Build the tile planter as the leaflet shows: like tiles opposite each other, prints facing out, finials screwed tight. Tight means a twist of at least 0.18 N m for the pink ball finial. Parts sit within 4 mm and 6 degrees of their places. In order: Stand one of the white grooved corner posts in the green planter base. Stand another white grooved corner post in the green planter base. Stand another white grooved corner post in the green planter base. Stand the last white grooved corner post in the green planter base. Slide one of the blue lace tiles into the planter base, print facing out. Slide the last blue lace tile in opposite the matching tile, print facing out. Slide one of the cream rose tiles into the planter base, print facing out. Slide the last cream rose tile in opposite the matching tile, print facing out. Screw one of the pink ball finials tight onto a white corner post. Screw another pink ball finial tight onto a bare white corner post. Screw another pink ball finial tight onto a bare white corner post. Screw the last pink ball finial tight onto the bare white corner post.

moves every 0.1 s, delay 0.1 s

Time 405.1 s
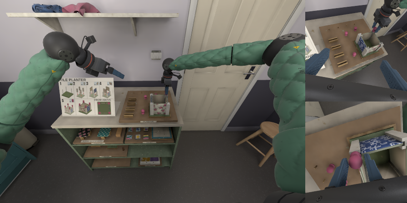C537 R531616431500600500509500400035e628525357 L456555378541566562584498446110e346597303

R500499499500446500500
R500499499500446500500
R500499498500447500500e495510505
R500498499500446500500
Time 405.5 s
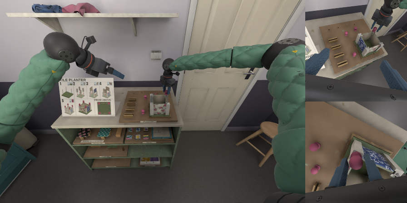C538 R530616431500600500578500438035e629528357 L456555378541566562584498446110e346598303

R500498499500447500500
R500499498500447500500
R500498498500447500500e494507505
R500498499500446500500
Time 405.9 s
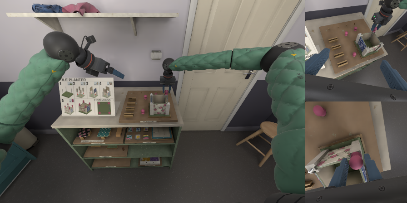C538 R531616431500600500599500514035e630531357 L456555378541566562584498446110e346597303

R499498499500445500500
R499499499500446500500
R500498499500447500500e494508505
R500498498500447500500
